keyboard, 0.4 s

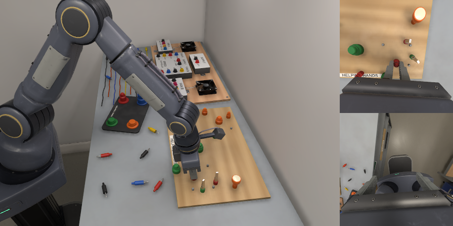R -433 347 240, 0 100 0, -90 0 -44, 110. L 51 632 468, 14 99 1, 3 0 -100, 15. Base. Camera 671, -2 64 76, 100 3 0

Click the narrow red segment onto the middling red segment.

L> a35 r45 w52 x15
